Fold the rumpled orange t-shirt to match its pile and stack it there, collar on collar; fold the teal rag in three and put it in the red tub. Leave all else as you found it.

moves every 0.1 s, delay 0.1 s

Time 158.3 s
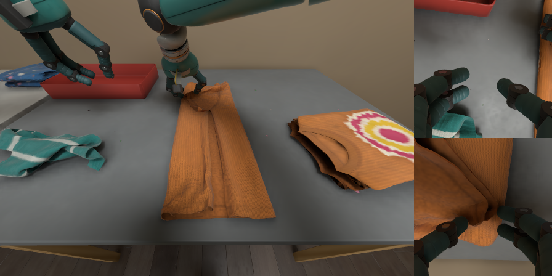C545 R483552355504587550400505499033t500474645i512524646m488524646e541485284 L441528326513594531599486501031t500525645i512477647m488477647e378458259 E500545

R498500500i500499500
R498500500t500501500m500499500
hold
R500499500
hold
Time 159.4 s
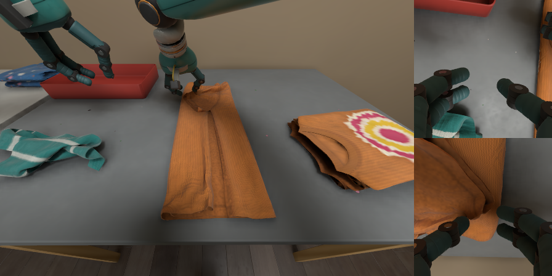C545 R482549355504587550400505499030t500476646i512523647m488523647e541484284 L441528326513594531599486501031t500525645i512477647m488477647e378458259 E500545

R504484501499500502500
R508487501498500504500
R516488502498500506500
R525489503497500506500
R533490504497500506500
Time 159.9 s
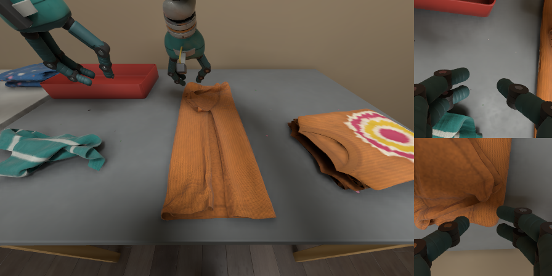C545 R487542355498588548400499499030t500476646i512523647m488523647e549481286 L441528326513594531599486501031t500525645i512477647m488477647e378458259 E500545

R539491505497500506500e544495502
R546492506497500505500
R549493507498500505500
R542496506498500505500
R533498504498500503500
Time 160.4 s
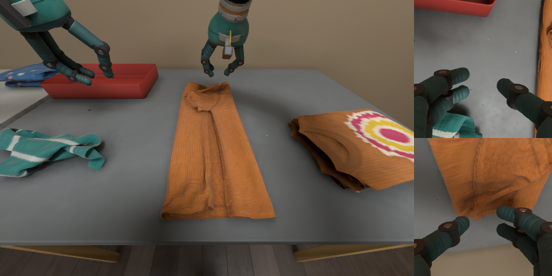C545 R510537358489589544401488499030t500476646i512523647m488523647e573479286 L441528326513594531599486501031t500525645i512477647m488477647e378458259 E500545

R517499502
R505500501
R500500500500500500500
hold
R499501500500500501500
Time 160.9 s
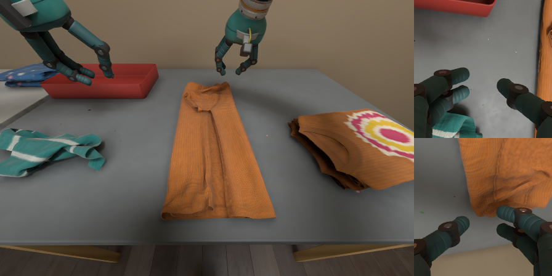C545 R517537359487590542401486499030t500476646i512523647m488523647e580479285 L441528326513594531599486501031t500525645i512477647m488477647e378458259 E500545

R493506496499500502500
R486513491498500503500
R481520487498499504500
R479523485498499506500
R483522488497499506500
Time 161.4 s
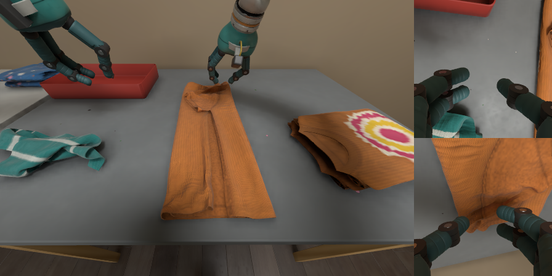C545 R509544354481590539402479499030t500476646i512523647m488523647e578485284 L441528326513594531599486501031t500525645i512477647m488477647e378458259 E500545

R490520492498500504500
R495517495499500502500
R497515497
R498510499
R501505499
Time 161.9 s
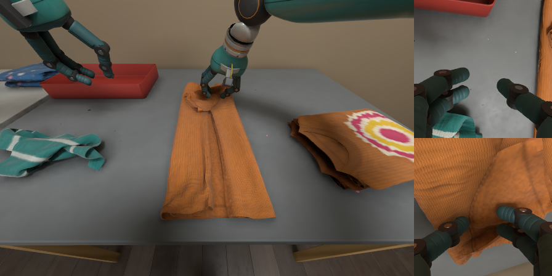C545 R505553351477590537403476499030t500476646i512523647m488523647e577490282 L441528326513594531599486501031t500525645i512477647m488477647e378458259 E500545

R505502499
R509501500
R512500500
R514499500
R514500500
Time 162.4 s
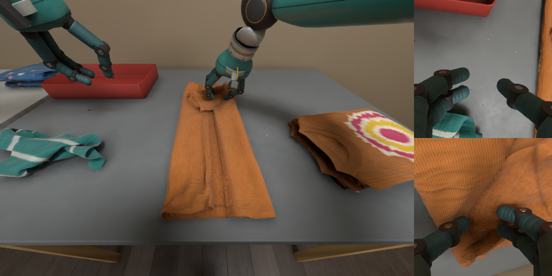C545 R510553351477590537403476499030t500476646i512523647m488523647e579490282 L441528326513594531599486501031t500525645i512477647m488477647e378458259 E500545

R511500500e509496498
R506500500t500499500
hold
hold
hold
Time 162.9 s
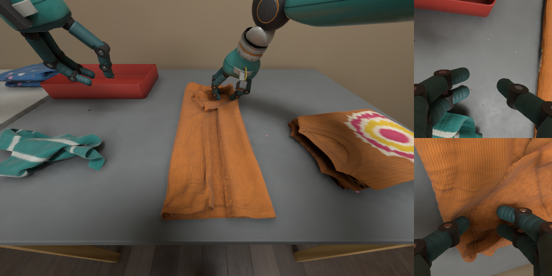C545 R513554351477590537403476499030t500476646i512523647m488523647e583489281 L441528326513594531599486501031t500525645i512477647m488477647e378458259 E500545

hold
R500495500t500494500i500505500m500505500 L503500502500498499500t500505500i500495500m500495500
R500490500t500493500 L506500504499496498500
R501485501501498499500t500495500 L510500507499493497500t500504500
R502483502501495498500t500499500 L514501510499490497500
R503482503502491496500 L518502513499487496500
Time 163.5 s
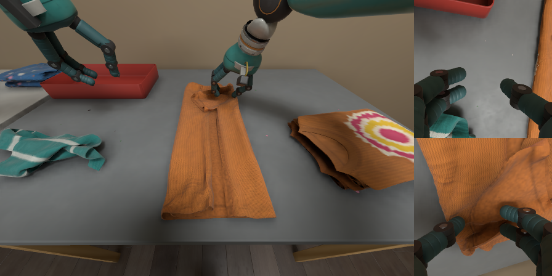C545 R514549351477590538403477497041t500470646i512528647m488528647e584486282 L444528328513594531598483510040t500529645i512472647m488472647e381460263 E500545

R504484504503486493500 L521503515500484495500
R505485506503484492500 L523503516500483494500
R506486508503484492500 L524504517500483495500
R505488509504484492500 L524505518500483495500e522506518
R505491509504484492500 L523505518500483495500
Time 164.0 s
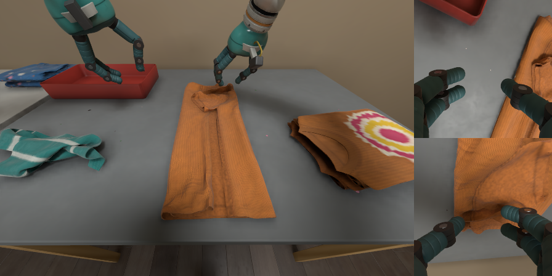C545 R516541354478590537404488473040t500471646i512528647m488528647e585481283 L455530336512593534590475535040t500529645i512472647m488472647e389464270 E500545

R503493507503484492500 L520504516500484495500
R502495506503484492500 L518503515500484494500
R501498505503485492500 L515503514499485494500
R500499505504485492500 L515503513499485494500
R501499505504484491500 L515503513500485494500
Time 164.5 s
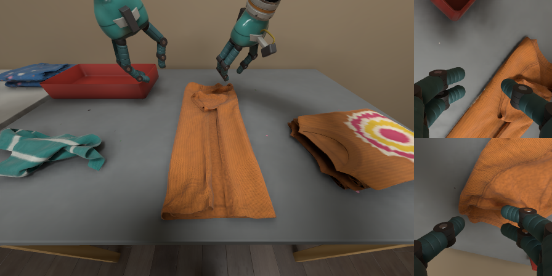C545 R518538358481591537416505445040t500471646i512528647m488528647e583477284 L465532345511593536572467561040t500529645i512472647m488472647e400467278 E500545

R501499504503484491500 L514503513500486495500
R501498504503484491500 L514503512499486494500
R500499504503484492500 L513503512499485494500
R500499504503484492500 L512504512499485494500
R500500504503485492500 L512503512500485494500
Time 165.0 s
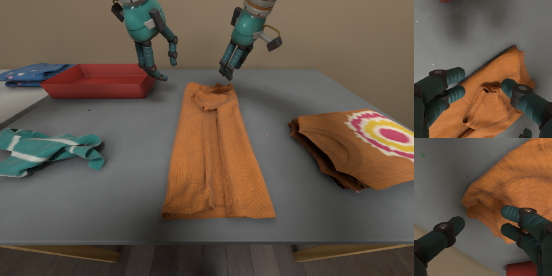C545 R518537360484591538439521424040t500471646i512528647m488528647e580475286 L473534352511592538549462579040t500529645i512472647m488472647e409471282 E500545

R500499504503485491500 L512503512500485494500
R500499503503484491500 L511503511499486495500
R501499503503484492500 L509502511499486495500
R501500503503485492500e497494502 L509502510500485494500
R500500502503485491500 L508502510500485494500
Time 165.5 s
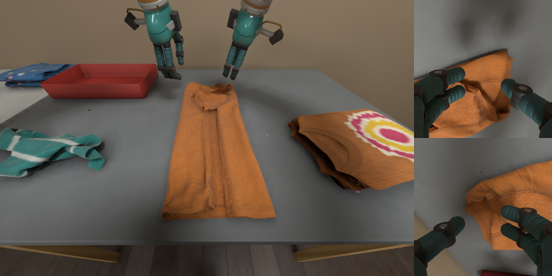C545 R518537362487591539468533411040t500471646i512528647m488528647e578473286 L479535358510592539521460589040t500529645i512472647m488472647e418474285 E500545

R499499502503485492500 L507503509499486494500
R500500502502488494500 L504502507499489496500
R500500501502491495500 L503501505500492497500
hold
L501500501500498499500
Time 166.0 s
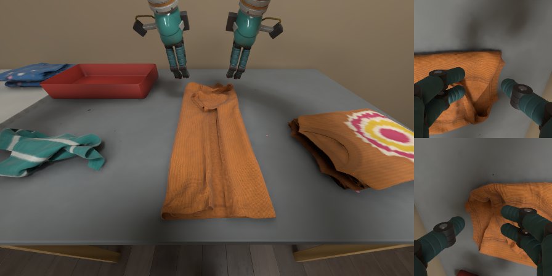C545 R518537363490591540495540409040t500471646i512528647m488528647e577471287 L482536362509591540496460592040t500529645i512472647m488472647e424476286 E500545

R500500500500500500500 L500501500
hold
hold
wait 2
L499499500
hold
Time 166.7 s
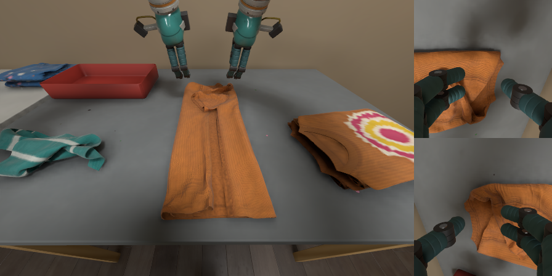C545 R518537363490591541497541409040t500471646i512528647m488528647e577471287 L482536363509591540494460591040t500529645i512472647m488472647e424476286 E500545

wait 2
R500499500 L500499500
R500498501 L500498500
R500498501e506501505 Le495501505
R500498500e510503508 L501499500e491504509
R501501500500500500500e512506510 L500501500500500501500e489508511
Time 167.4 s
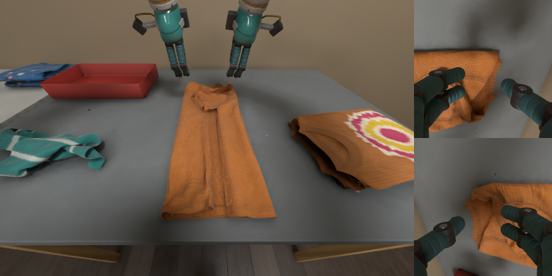C545 R518535364490591541497541409040t500471646i512528647m488528647e577470288 L482535363510591541494460591040t500529645i512472647m488472647e423475286 E500545

R500493502e512504510 Le489506510
Re510507510 L500495501501500500500e489509510
Re510511510 L500498500e490512511
Re510512510 Le490513511
Re509513510 L500498500e492514511
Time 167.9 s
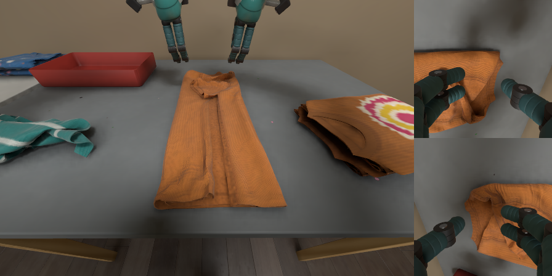C545 R518524364490591541497541409040t500471646i512528647m488528647e583464294 L482524363509591541494459591040t500529645i512472647m488472647e418469293 E500545

R500498500e507513509 Le493515510
R499498500e506513508 L500498500e495514509
Re504514507 Le496514508
Re503514506 Le497514507
R500500500e503513506 Le498514507
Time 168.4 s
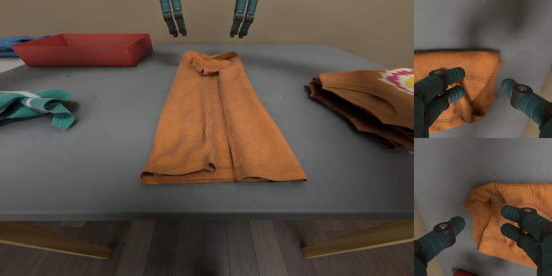C545 R518510366490591541497541409040t500471646i512528647m488528647e587457300 L482509365509591541494459591040t500529645i512472647m488472647e414463300 E500545

Re502514505 L500500500e499514506
Re501513504 Le499512505
Re500511504 L500500500e500511505
R500501500e500512504 Le500512505
R499501500e500511503 L500501500e500511504
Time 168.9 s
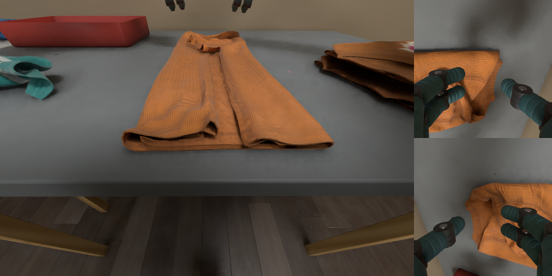C545 R518497367490591541497541409040t500471646i512528647m488528647e588452304 L482497366509591541494459591040t500529645i512472647m488472647e413458304 E500545

Re500509502 Le501508503
Re500506502 L500500500e501506502
L500502500e500505501
R501502500 Le501503501
hold
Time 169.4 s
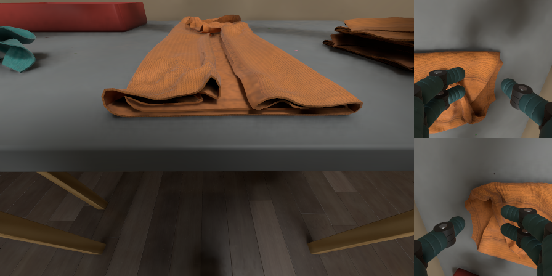C545 R518490368490591541497541409040t500471646i512528647m488528647e588448306 L482490367509591541494459591040t500529645i512472647m488472647e414455307 E500545

R500502500
hold
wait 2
R498507501496500499500 L501505504496501501500
R496513503492500499500 L502510508493501501500
R494519504488499498500 L503515511490501502500
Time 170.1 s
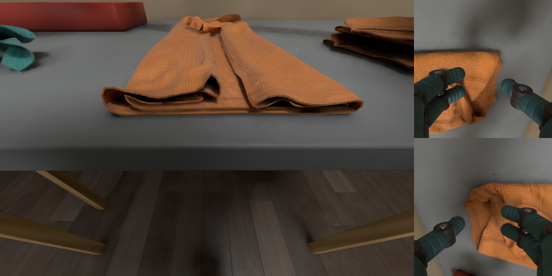C545 R518491368490592539497539408040t500471646i512528647m488528647e587449307 L482491368509592539495461592040t500529645i512472647m488472647e415455307 E500545

R494522504485499497500 L502517513488501502500
R495523503487499498500 L503514513488501502500
R497522503492499498500 L502510511491501502500
R499519502495499498500 L502507509493501501500
R500515502495500499500 L501507509494500501500
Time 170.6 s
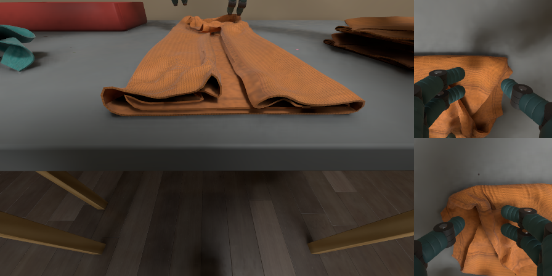C545 R515502369493598518500518402040t500471646i512528647m488528647e576453310 L483498374506598520498480598040t500529645i512472647m488472647e427455310 E500545

R500509505496500500500 L501505509494500501500
R500504509496500500500 L501505508495500500500
R501501513496500500500 L501505508496500500500
R501500516497500500500 L501504508496501500500
R502500517497500500500 L502504508496501500500
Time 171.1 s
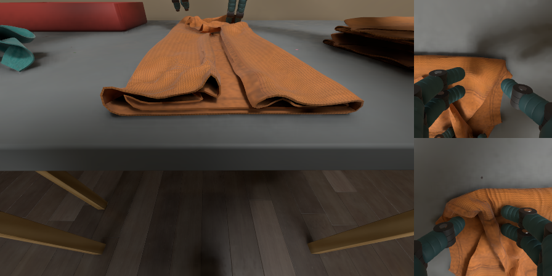C545 R515507373494599510500510400041t500471646i512528647m488528647e569455312 L484501378505599509498491600040t500529645i512472647m488472647e439454312 E500545

R502500516496500499500 L501505506496500500500
R501500512496499499500 L501506505496500500500
R501501507496499500500 L500507503497500500500
R501500503497500500500 L501506502498500500500
R501500501 L500506501
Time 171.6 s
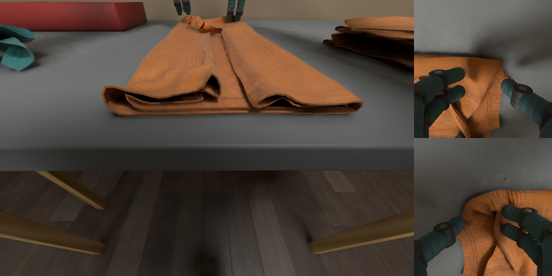C545 R516507380495600502502502400041t500471646i512528647m488528647e553453312 L484504381505600502499498600040t500529645i512472647m488472647e453452311 E500545

R500500500499500500500
hold
hold
hold
L500501500
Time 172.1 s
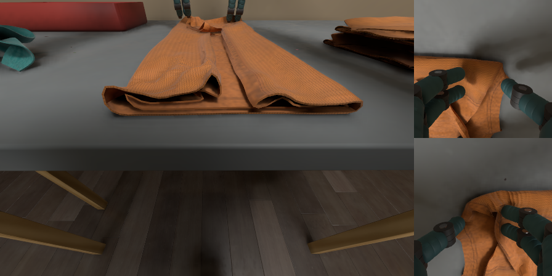C545 R516507380494600500501500400041t500471646i512528647m488528647e550453312 L484505381505600501499499600040t500529645i512472647m488472647e456452310 E500545

R501503501 L500504501
R501505501 L499508501
R500506500501501499500 L500509500
R500506500 L499509500
R501507501 L499509500
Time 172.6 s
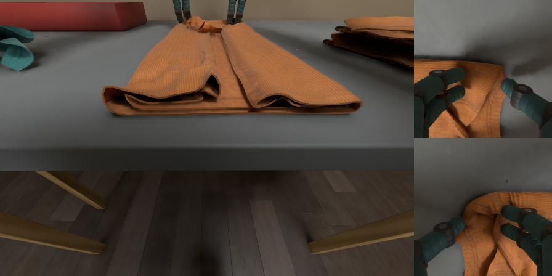C545 R516509380495600501501501400041t500471646i512528647m488528647e550454312 L484508381505600501499499600040t500529645i512472647m488472647e456453310 E500545

R501506501 L500509501500499500500
R500504500
hold
R501504501 L500503501
hold
hold
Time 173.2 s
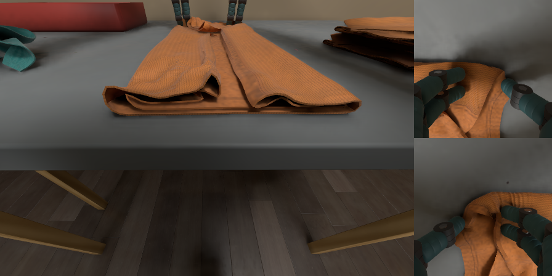C545 R517510380495600501501501400040t500471646i512528646m488528647e551455312 L484511381505600501498499600040t500529645i512472646m488472647e457454310 E500545

Rt500505500i500496501m500495500 Lt500495500i500504501m500505500
hold
Rt500505500i500495500m500495500 Li500504500m500505500
Rt500505500i500495500m500495500 Lt500495500i500505500m500505500
Rt500505500i500495500m500495500 Li500505500m500505500
Rt500505500i500495500m500495500 Lt500496500m500505500
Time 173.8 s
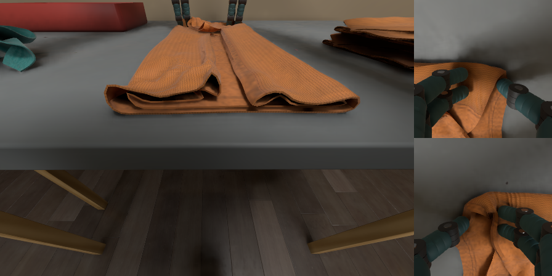C545 R517510380495600501501501400029t500477646i512524646m488523647e550455312 L484511381505600501498499600029t500523645i512476646m488477647e457454310 E500545

Rt500505500i500496500m500495500 Lt500496500i500504500m500506500
Rt500505500i500496500m500495500 Lt500496500i500504500m500506500
Rt500505500i500496501m500495500 Lt500496500i500504500m500506499
Rt500506500i500496501m500495500 Lt500496500i500504500m500506499
Rt500506500i500496500m500494500 Lt500496500i500504501m500506500
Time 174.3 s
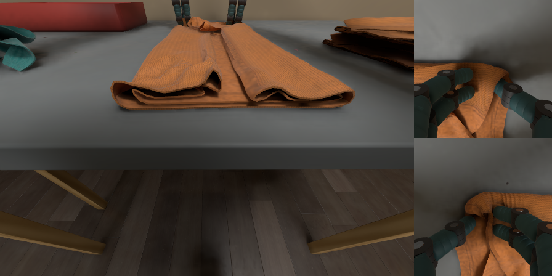C545 R517510380495600501501501400017t500484646i512519647m488517647e551455312 L484511381505600501498499600017t500517645i512482646m488484647e457454310 E500545

Rt500506500i500495500m500494500 Lt500495500
Rt500506500i500495500m500494500 Lt500495500i500504500m500505500
Rt500506499i500495500m500494499 Lt500495500i500505500m500506500
Rt500506499i500495500m500493499 Lt500495500i500505500m500506500
Rt500506499i500495500 Lt500495500i500505500m500506500
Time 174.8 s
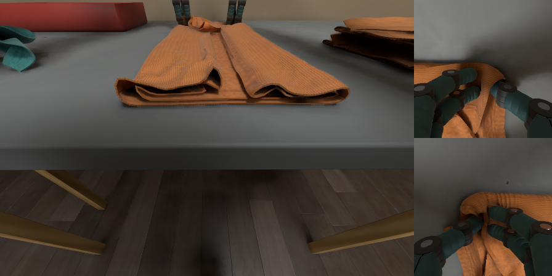C545 R517510380495600501501501400004t500492646i512513646m488512647e551455312 L484511382505600501498499600007t500512646i512486646m488490647e457454311 E500545

Rt500505500i500496500m500495500 Lt500495500i500505500m500507499
Rt500505500i500495500m500494500 Lt500495500i500505500m500507499
Rt500501499 Lt500494500i500505500m500507499
Rt500503499i500499500m500497499 Lt500499499i500506500m500503499
Rt500515493i500490496m500488495 Li500507499m500503498
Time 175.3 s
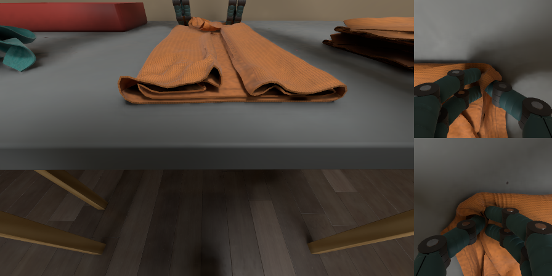C545 R517510380495600501501501400000t500494647i512510647m488509648e551455312 L484510382505600501498499600000t500508647i512490647m488494649e457454311 E500545

Rt500527484i500481491m500480489 Lt500495498i500503499m500505498
Rt500535476i500474486m500472484 Lt500483493i500510495m500514494
Lt500472485i500518490m500522489
Lt500465476i500526485m500530482
hold
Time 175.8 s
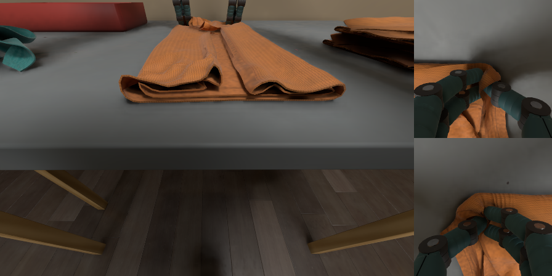C545 R517510380495600501501501400000t500496646i512509646m488507647e551455312 L484510382505600501498499600000t500506646i512493646m488494648e457454311 E500545

hold
Lm500529483
hold
hold
hold
hold
hold
R500503501
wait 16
R500500499 L501500498
R501498496 L501498496
